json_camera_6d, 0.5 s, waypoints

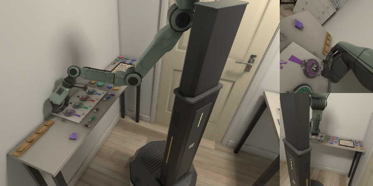R -487 107 1074, -26 72 65, -51 46 -72, 2, tips 22 40 128, 26 69 131, 8 54 76, -13 51 67. Base. Camera 787, 3 -80 -60
{"arm": {"position": [-0.487, 0.107, 1.074], "rotation": [0.817, 0.522, -0.247, -0.514, 0.463, -0.722], "gripper": 0.002, "thumb": [0.022, 0.040, 0.128], "index": [0.026, 0.069, 0.131], "middle": [0.008, 0.054, 0.076], "ring": [-0.013, 0.051, 0.067]}, "base": [0.000, 0.000, 0.000]}

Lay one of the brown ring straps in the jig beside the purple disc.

{"arm": {"position": [-0.497, 0.105, 1.107], "rotation": [0.876, 0.455, -0.156, -0.397, 0.501, -0.769], "gripper": 0.000, "thumb": [0.023, 0.050, 0.124], "index": [0.027, 0.060, 0.126], "middle": [0.008, 0.053, 0.076], "ring": [-0.013, 0.050, 0.068]}, "base": [0.000, 0.000, 0.000]}
